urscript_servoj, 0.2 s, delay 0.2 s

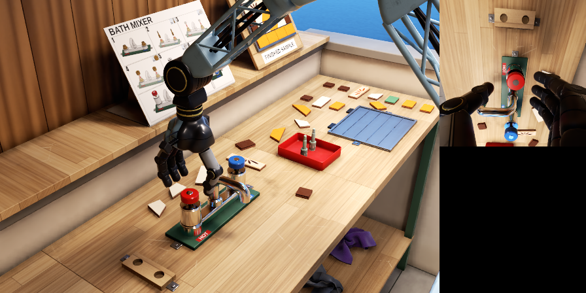R joints -5 34 -3 98 2 47 2, 753 38 169, 2 0 -100, 100 -1 2, 78, tips 0 -51 176, 30 50 178, 0 50 178, -30 50 178. Torso joints 573. Camera 111 793 820, 52 -70 -49, -81 -59 -2
servoj([-0.0899, 0.5953, -0.0493, 1.7090, 0.0407, 0.8167, 0.0347])
rq_move(125)
set_thumb([0.000, -0.051, 0.176])
set_index([0.030, 0.050, 0.178])
set_middle([0.000, 0.050, 0.178])
set_ring([-0.030, 0.050, 0.178])
set_torso([0.573])

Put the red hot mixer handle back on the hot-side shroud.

servoj([-0.1117, 0.3940, -0.0549, 1.8912, 0.0263, 0.8473, 0.0568])
rq_move(88)
set_thumb([0.000, -0.062, 0.176])
set_index([0.030, 0.060, 0.178])
set_middle([0.000, 0.061, 0.178])
set_ring([-0.030, 0.061, 0.178])
